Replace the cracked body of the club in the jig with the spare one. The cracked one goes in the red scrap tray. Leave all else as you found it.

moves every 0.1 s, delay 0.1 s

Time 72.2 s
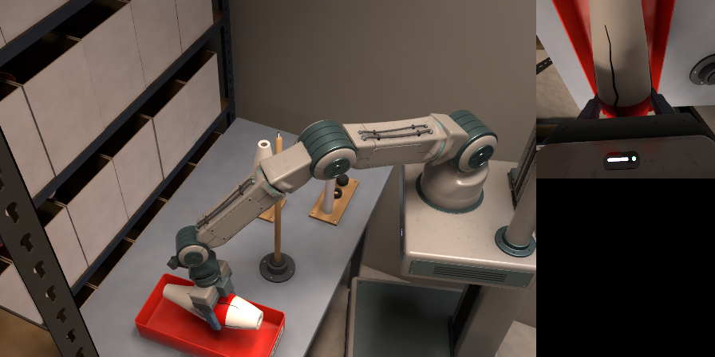C545 R473802434524597491536500593078e528696461

R500522499
R500532499
R500534499
R501531500
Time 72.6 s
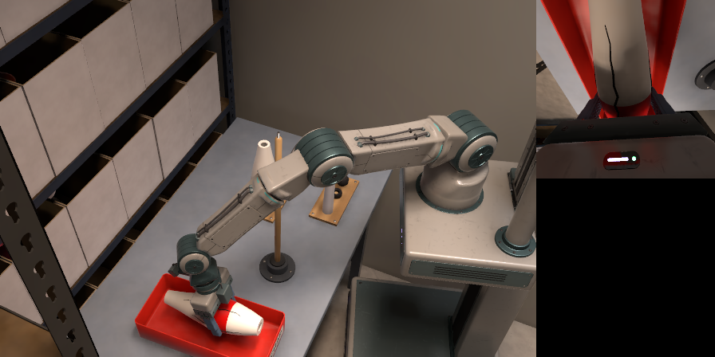C545 R473810433524597491536500593078e526702461

R500525499
R500518500500499500500
R500513500
hold
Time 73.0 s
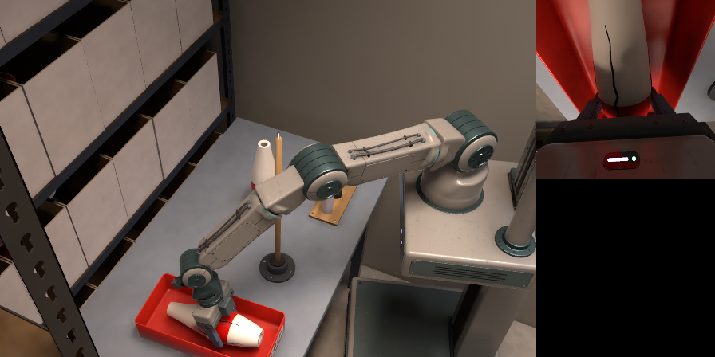C545 R473822433524597491535500594078e525711460

R500501500
hold
hold
R500500500500500500516
hold
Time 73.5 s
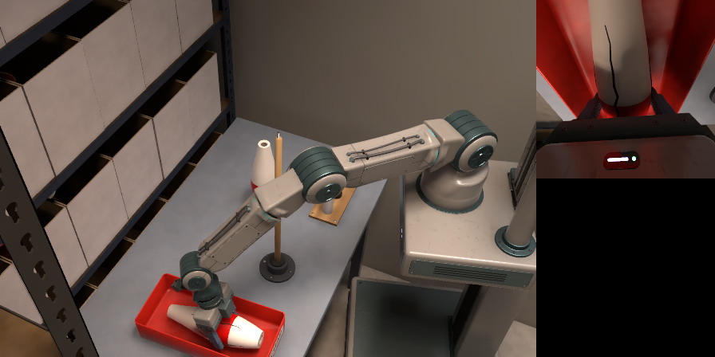C545 R473823433524597491535500594078e525712460

hold
hold
R500492500
R500478500
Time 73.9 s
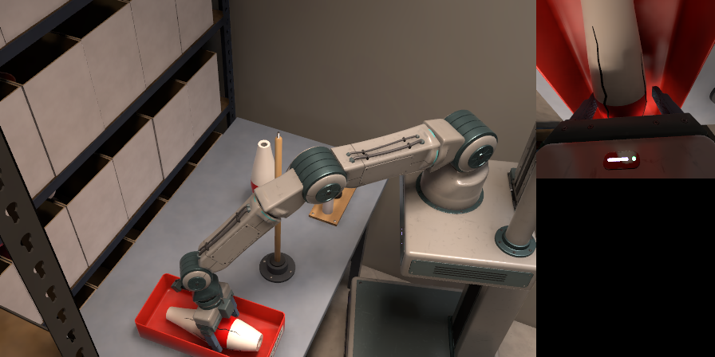C545 R473823433524597491535500594094e525712460

R500465500
R500458501
R500459500
R500466500
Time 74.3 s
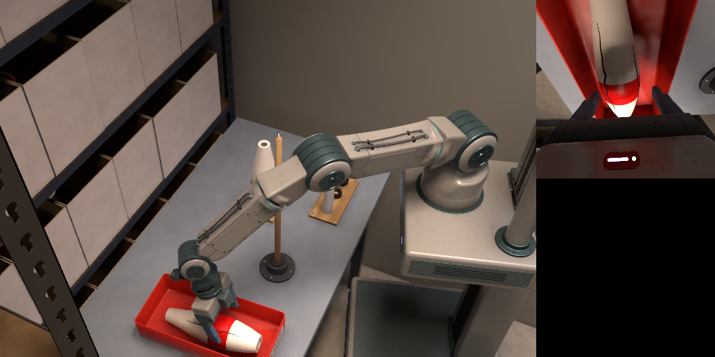C545 R473811433524597491535500594094e526702461

R501479500
R500491500
hold
hold
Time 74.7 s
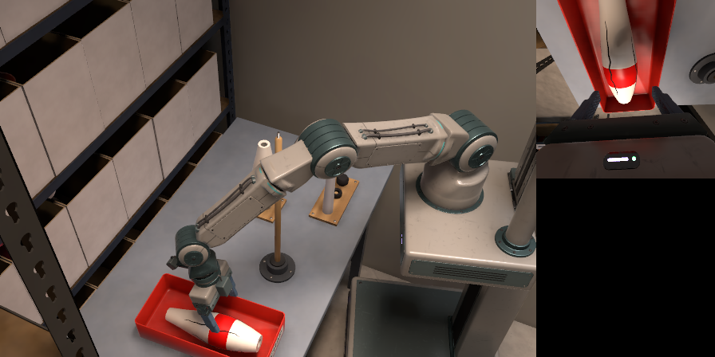C545 R473801433524597491535500594094e528695461

R500500501
hold
hold
hold
R500500501
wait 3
B496500500
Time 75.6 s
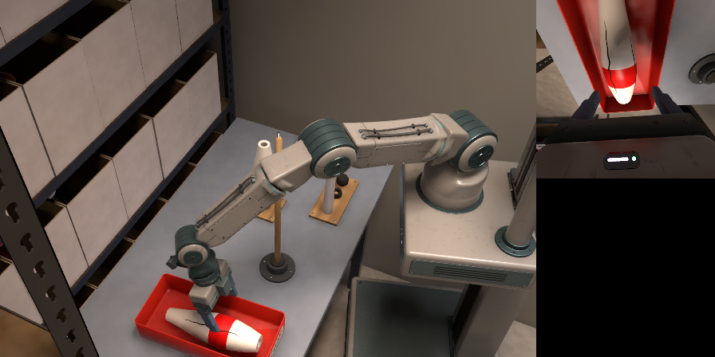C545 R473801433524597491535500594094e528695461

B486500500
B471500500
B457500500
B446500500
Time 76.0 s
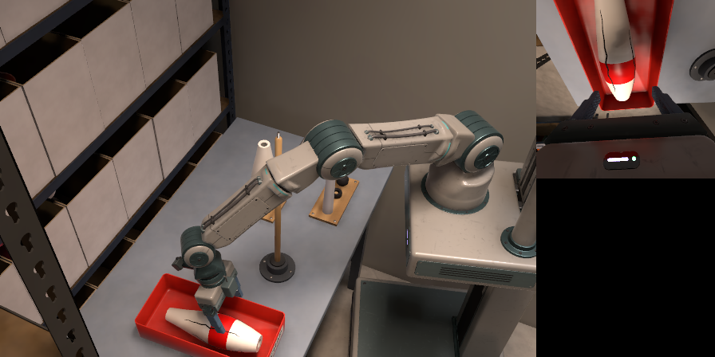C545 R478801432525597491535500594094e534695460

B441500500
B440500500
B445500500
B453500500
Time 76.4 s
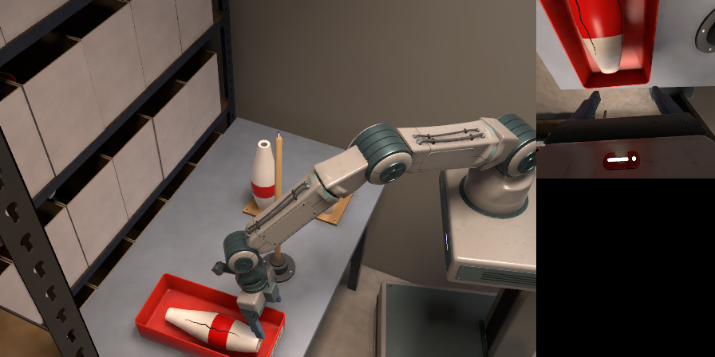C545 R503801429524597491535500594094e557695457

B466500500
B481500500
hold
hold
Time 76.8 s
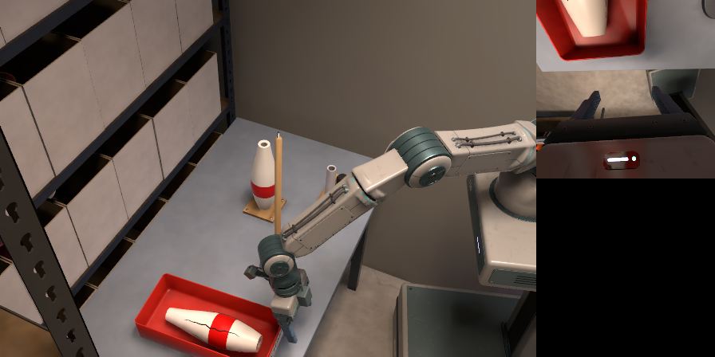C545 R518801427524597491535500594094e573695455

hold
hold
hold
hold
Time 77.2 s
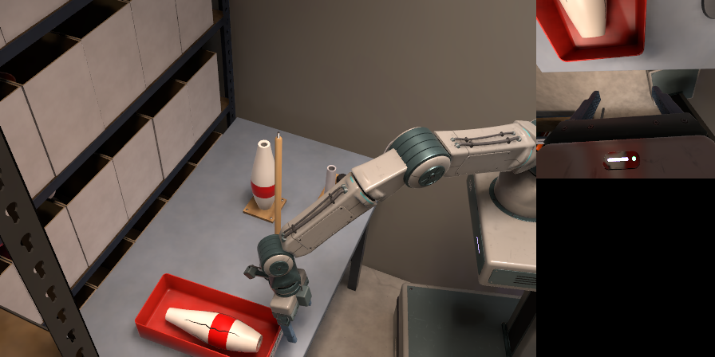C545 R518801427524597491535500594094e572695455

R504501513502501504500
R508503526504502509503
R511503538505503514500
R513504544506503517500
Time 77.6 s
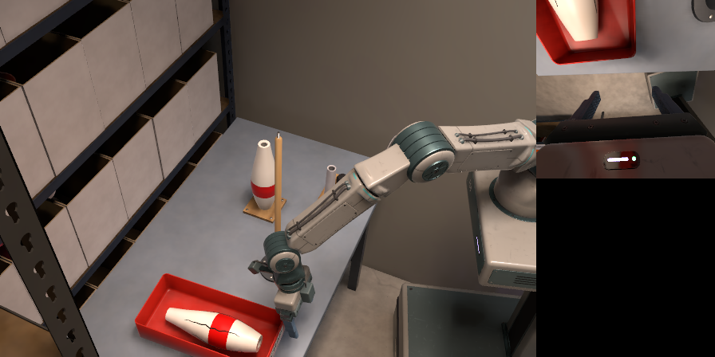C545 R519802432518598494536499593097e574689455

R514504549507504518500
R514503550506504518503
R514504551506504518500
R514504550505504518500
